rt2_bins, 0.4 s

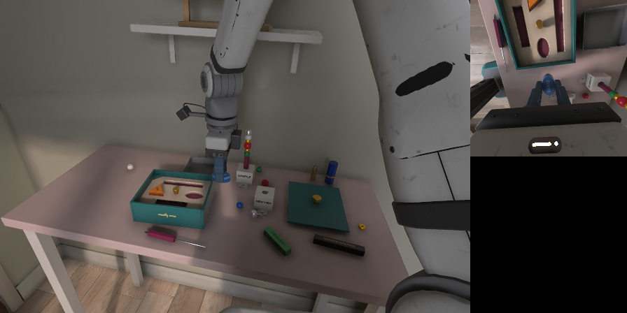R 496 234 115, 1 -1 -100, 100 -7 1, 26. Base. Camera -28 170 468, 86 5 -50, 8 -100 4

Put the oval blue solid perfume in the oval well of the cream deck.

0 127 175 114 128 128 135 198 128 128 128
